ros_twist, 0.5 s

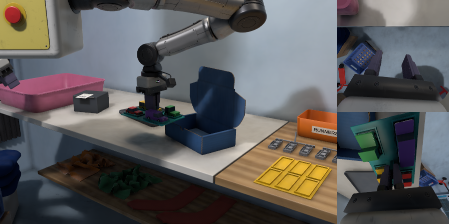R 316 -297 122, 0 0 -100, -80 61 0, 7. L 403 227 183, 30 -30 -91, -71 -71 0, 50. Base. Camera -795 -414 431, 96 5 -28, 5 -100 -1

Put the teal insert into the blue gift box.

right_twist: {linear: {x: -0.055, y: -0.206, z: -0.005}, angular: {x: 0.01, y: -0.01, z: -0.55}}
right_gripper: {position: 0.000}
left_twist: {linear: {x: 0.000, y: 0.000, z: 0.000}, angular: {x: 0.00, y: 0.00, z: 0.00}}
left_gripper: {position: 0.050}
cmd_vel: {linear: {x: 0.000, y: 0.000}, angular: {z: 0.000}}
